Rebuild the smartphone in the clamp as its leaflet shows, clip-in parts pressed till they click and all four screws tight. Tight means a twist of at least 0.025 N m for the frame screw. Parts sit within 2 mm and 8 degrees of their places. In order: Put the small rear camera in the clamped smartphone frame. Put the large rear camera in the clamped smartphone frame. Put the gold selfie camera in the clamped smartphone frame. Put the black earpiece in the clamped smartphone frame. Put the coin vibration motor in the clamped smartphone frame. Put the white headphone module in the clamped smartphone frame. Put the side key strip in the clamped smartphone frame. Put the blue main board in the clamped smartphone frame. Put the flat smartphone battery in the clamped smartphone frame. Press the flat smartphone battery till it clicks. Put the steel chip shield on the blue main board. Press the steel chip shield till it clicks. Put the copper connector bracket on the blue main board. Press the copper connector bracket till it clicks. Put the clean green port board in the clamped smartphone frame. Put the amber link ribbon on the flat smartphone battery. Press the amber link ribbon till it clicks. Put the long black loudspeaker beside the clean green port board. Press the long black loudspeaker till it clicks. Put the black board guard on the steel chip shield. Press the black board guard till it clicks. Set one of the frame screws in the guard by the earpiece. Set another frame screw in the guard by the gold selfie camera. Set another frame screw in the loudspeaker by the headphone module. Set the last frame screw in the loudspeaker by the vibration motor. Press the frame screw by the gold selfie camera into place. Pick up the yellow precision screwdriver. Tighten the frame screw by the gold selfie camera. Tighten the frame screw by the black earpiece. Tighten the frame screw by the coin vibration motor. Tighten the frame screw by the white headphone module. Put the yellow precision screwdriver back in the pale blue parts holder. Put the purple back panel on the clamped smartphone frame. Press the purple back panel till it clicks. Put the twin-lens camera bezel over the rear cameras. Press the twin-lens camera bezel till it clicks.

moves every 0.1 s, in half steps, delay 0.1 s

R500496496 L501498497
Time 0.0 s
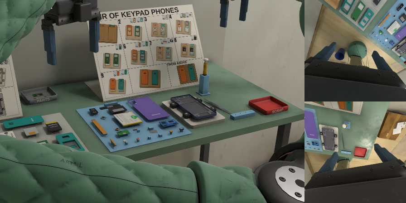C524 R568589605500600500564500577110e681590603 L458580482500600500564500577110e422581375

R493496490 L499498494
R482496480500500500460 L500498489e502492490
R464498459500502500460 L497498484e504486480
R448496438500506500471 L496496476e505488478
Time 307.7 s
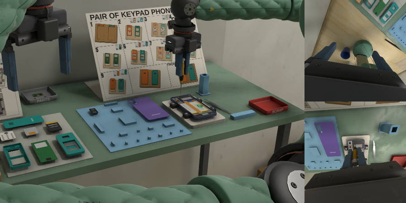C524 R526627583500600500556500583015e650577609 L448580446500600500564500577110e434575331

R496498495500392500500
R496498495500396500500e480510505
R496502495500418500500
R496506495500448500500
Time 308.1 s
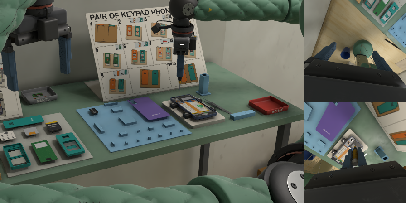C524 R525627583500600500496500600015e648579609 L448580446500600500564500577110e434575331

R499506498500472500500e487520506
R502498499
hold
hold
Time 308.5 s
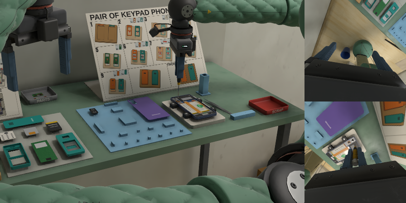C524 R524628582500600500484500599015e647581610 L448580446500600500564500577110e434575331

hold
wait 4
R502500499
R502504499500498500500
R502504499
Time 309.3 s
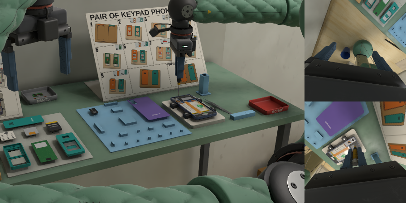C524 R524629582500600500483500599015e647582610 L448580446500600500564500577110e434575331

R502502499
hold
hold
R502502499
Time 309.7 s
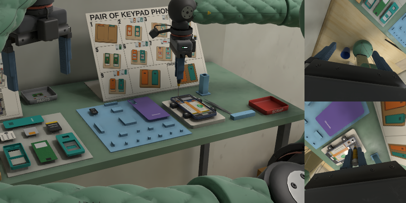C524 R524629582500600500483500599015e647582610 L448580446500600500564500577110e434575331

R502504499500508500500
R502504499500548500500
R502504499500588500500
R502504499500608500500e491492500
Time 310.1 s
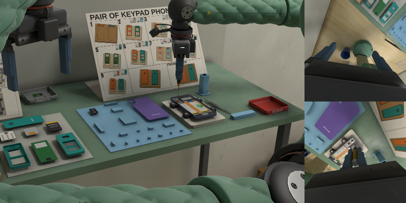C524 R524629582500600500517500598015e647582610 L448580446500600500564500577110e434575331

R503504501500610500500
R503504501500612500500e495488498
R504504498500610500500
R504504498500612500500
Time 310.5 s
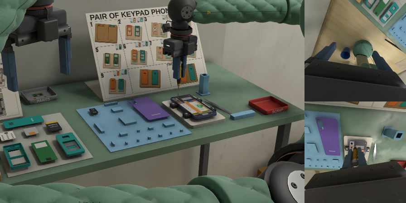C524 R524629582500600500585500553015e647579609 L448580446500600500564500577110e434575331

R504504498500610500500e493490499
R504504500500612500500
R504504498500612500500e495490498
R504504498500614500500
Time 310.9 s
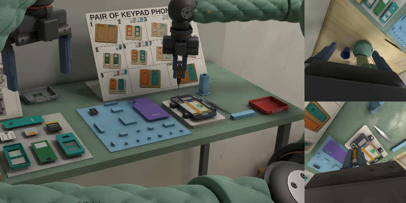C524 R524629582500600500596500472015e648576609 L448580446500600500564500577110e434575331

R504504498500610500500e495488498
R502504499500610500500
R502504499500612500500e490488498
R502504499500610500500
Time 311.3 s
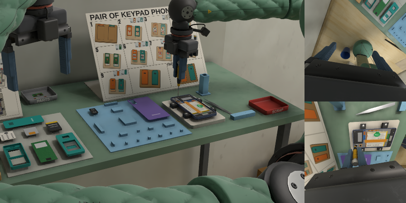C524 R524629582500600500544500410015e648573608 L448580446500600500564500577110e434575331

R504504498500612500500e492486497
R504504498500610500500
R502504499500612500500e490486498
R502504499500612500500
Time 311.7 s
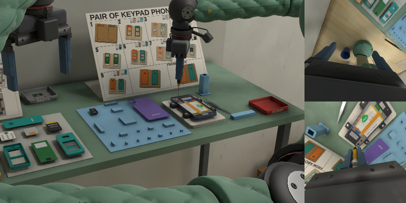C524 R524629582499600500462500407015e649570607 L448580446500600500564500577110e434575331

R501504497500610500500e488486497
R501504497500612500500
R502504499500610500500e489484496
R502504499501610502500
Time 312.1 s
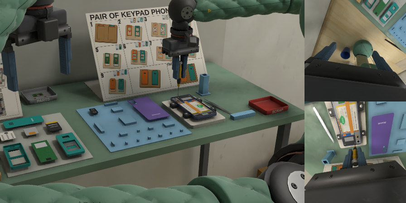C524 R524629582500600500403500476015e648566606 L448580446500600500564500577110e434575331

R502504499501612502500e491482495
R502504499500610500500
R502504499500612500500e487482495
R502504499500610500500
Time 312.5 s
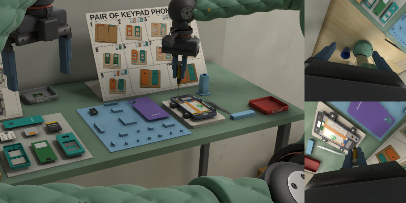C524 R524629582500600501417500556015e648562604 L448580446500600500564500577110e434575331

R502504499500580500500
R502504499498534501500
hold
hold
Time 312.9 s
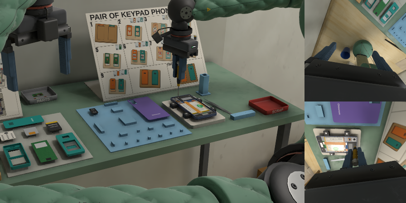C524 R524629582500600500434500575015e648561604 L448580446500600500564500577110e434575331

hold
R502498499
R502494499500492500500e491494500
R502492499501454502500e492502501
R504494498501412502500e492514506
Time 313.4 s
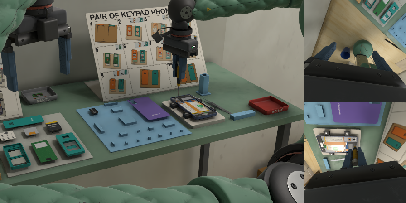C524 R524629582500600500428500570015e648561604 L448580446500600500564500577110e434575331

R504498498500394500500
R502498499500390500500
R502498499500392500500e491520509
R504498498500390500500
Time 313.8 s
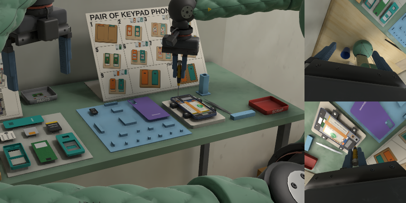C524 R524629582500600500401500488015e649565605 L448580446500600500564500577110e434575331

R503496497500388500500e490516507
R504498498500388500500
R502496499500390500500e490518507
R502498499500392500500
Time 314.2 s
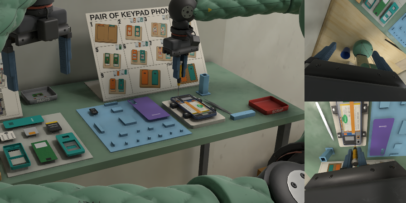C524 R524628582500600500435500424015e649569607 L448580446500600500564500577110e434575331

R502498499500392500500e487516506
R502498499498390501500
R502498499498390501500e489516505
R503498501500390500500
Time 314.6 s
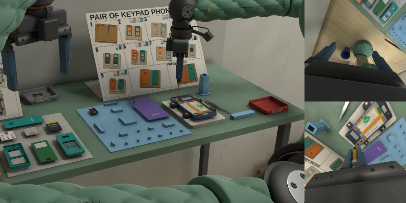C524 R524629582500600499512499401015e649573608 L448580446500600500564500577110e434575331

R502496499500388500500e487514506
R502498499500390500500
R502498499500390500500e489512505
R504500500500392500500
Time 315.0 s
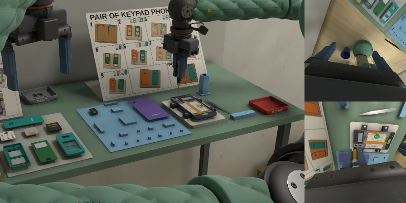C524 R524629582500600499583500444015e648576608 L448580446500600500564500577110e434575331

R502496499500390500500e489514505
R502496499500390500500
R502498499500390500500e486512504
R502498499500390500500
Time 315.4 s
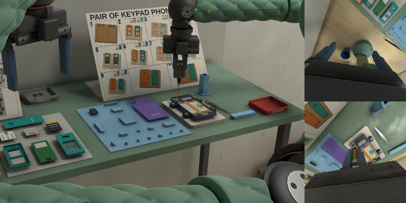C524 R524628582500600500597500523015e648578609 L448580446500600500564500577110e434575331

R502498499500392500500e486512504
R502498499500390500500
R500498500500390500500e486512504
R500498500500390500500
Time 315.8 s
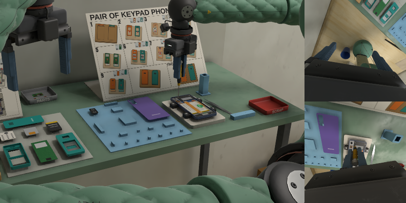C524 R524629582500600500548500588015e647581610 L448580446500600500564500577110e434575331

R502496499502390499500e488510503
R504498498502424499500
R501496497500468500500
hold
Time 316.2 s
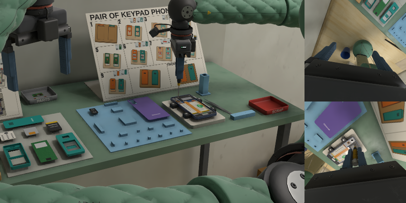C524 R524629582500600501483499599015e647583610 L448580446500600500564500577110e434575331

hold
R502498499
R503500501
R503502501
hold
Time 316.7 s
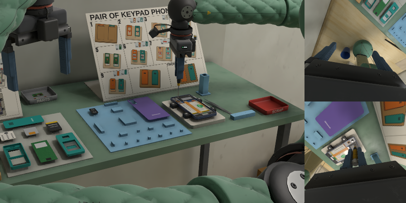C524 R524629583500600501483499599015e647583610 L448580446500600500564500577110e434575331

hold
R502500499
hold
R502502499
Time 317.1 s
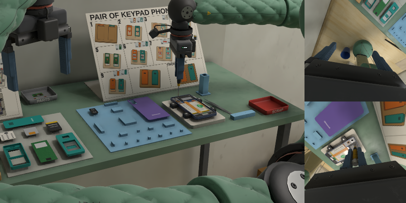C524 R524629583500600501483499599015e647583610 L448580446500600500564500577110e434575331

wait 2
R502506499
R502508499500508500500
R502508499500546500500
R503508501500588500500e496492500
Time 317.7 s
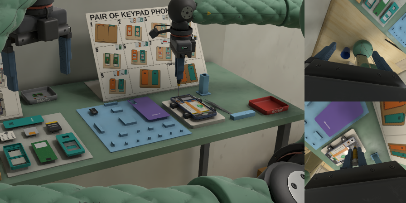C524 R524629583501600501490499600015e647583610 L449580446500600500564500577110e434575331

R504508500500606500500e493492499
R504508500501610502500e497494499
R504508500501612502500e497494499
R503508501498612501500e493494499
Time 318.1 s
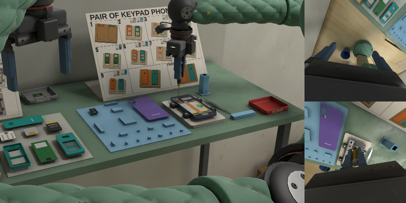C524 R524629583500600500572499570015e647580610 L448580446500600500564500577110e434575331

R502508499500612500500e491494500
R502508499500612500500e496494500
R504508498500610500500e496494500
R504508500500612500500e497494499
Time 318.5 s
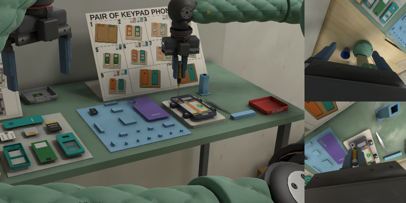C524 R524629583501600500600499504015e648577609 L448580446500600500564500577110e434575331

R504508498500612500500e495490498
R504508498500610500500e493492499
R502508499500612500500e493492499
R503508501500612500500e493492499
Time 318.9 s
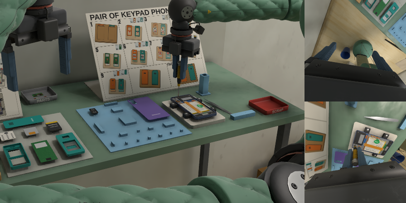C524 R524629582500600499569500428015e648574608 L448580446500600500564500577110e434575331

R502508499500610500500e493492499
R502508499501612502500e495490498
R502508499501612502500e495490498
R504508498500612500500e493490499
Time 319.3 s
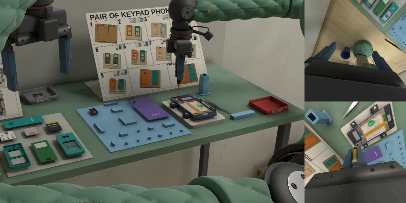C524 R524629582499600499493499400015e649572607 L448580446500600500564500577110e434575331

R502508499500612500500e490488498
R502508499500612500500e488488497
R502508499500612500500e488488497
R502508499500612500500e490488498
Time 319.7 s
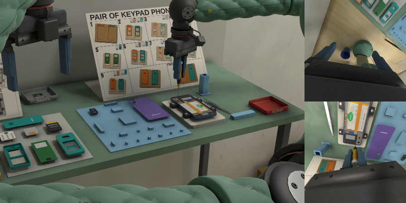C524 R524629582499600500421499438015e649568606 L448580446500600500564500577110e434575331

R502508499500612500500e488486497
R503508501500610500500e488486497
R503508501500612500500e488486497
R503508501500612500500e488486497
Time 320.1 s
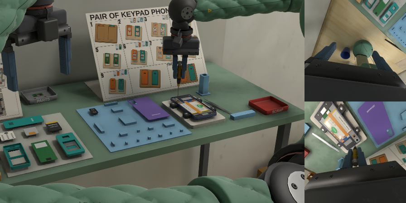C524 R524629582500600501401500517015e648564605 L448580446500600500564500577110e434575331

R503508501500612500500e489484496
R502508499501580502500e490490498
R502508499501532502500
hold
